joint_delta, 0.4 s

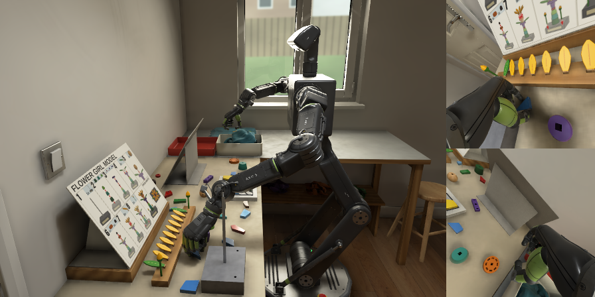R joints 38 85 -49 130 61 -51 33, 396 -298 966, 1 0 -100, 95 32 1, 21, tips 16 21 107, 17 72 108, 6 43 74, -10 40 66, -22 39 60. L joints 23 72 -47 75 43 -38 61, 449 596 789, 0 0 -100, -78 -63 0, 16, tips 15 -25 125, 15 -69 125, 6 -43 74, -10 -40 66, -21 -39 60. Torso joints 461. Base. Camera 249 1473 1438, 11 -94 -31, -99 -11 -2

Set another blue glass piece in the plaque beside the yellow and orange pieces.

R500499500500500499500501t500500500i500500500m500500499r500500500l501500499 L498490499489492506502484t500495500i500504500m500500500r500500500l500500499 B500500500
